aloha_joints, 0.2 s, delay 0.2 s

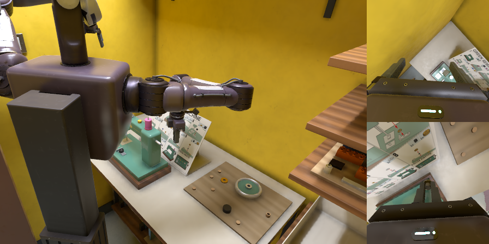R joints 80 69 -91 124 -84 -8 -148, 365 -269 191, -1 0 -100, -92 -39 0, 13. L joints 147 27 -129 80 -74 34 137, 601 213 555, 39 -1 -92, 0 -100 0, 110. Torso joints 809. Base. Camera -601 -372 822, 87 7 -48, 11 -99 6
[2.569, 0.472, -2.249, 1.391, -1.290, 0.586, 2.390, 1.00, 1.400, 1.200, -1.580, 2.164, -1.466, -0.143, -2.590, 0.12, 0.809, 0.000, 0.000, 0.000]

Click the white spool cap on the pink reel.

[2.574, 0.470, -2.249, 1.387, -1.296, 0.592, 2.385, 1.00, 1.832, 0.951, -1.817, 2.164, -1.463, 0.103, -2.602, 0.00, 0.806, 0.000, 0.000, 0.000]
